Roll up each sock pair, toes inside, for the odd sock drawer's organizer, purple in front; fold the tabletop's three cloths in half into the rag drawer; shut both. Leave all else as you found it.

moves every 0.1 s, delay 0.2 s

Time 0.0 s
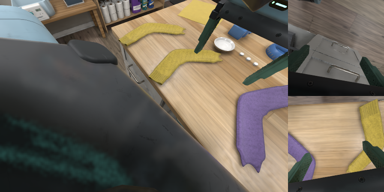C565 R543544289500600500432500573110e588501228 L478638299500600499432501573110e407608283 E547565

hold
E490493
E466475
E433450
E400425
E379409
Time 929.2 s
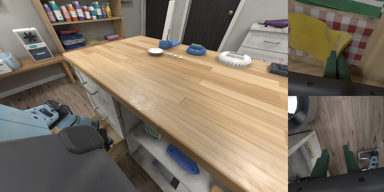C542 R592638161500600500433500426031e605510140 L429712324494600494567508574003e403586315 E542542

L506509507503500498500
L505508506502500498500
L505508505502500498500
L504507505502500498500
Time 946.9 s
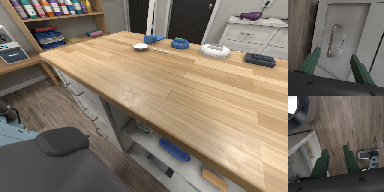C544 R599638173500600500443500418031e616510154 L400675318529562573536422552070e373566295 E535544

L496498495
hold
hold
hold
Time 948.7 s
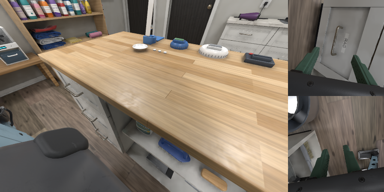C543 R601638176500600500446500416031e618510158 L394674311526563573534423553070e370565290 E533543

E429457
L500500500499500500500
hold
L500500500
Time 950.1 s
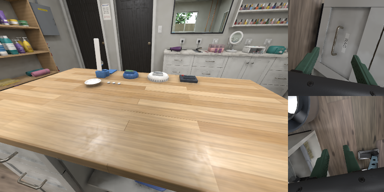C530 R613643213500600500479500402031e636515202 L372679266499563577513423563070e357570238 E512530

done
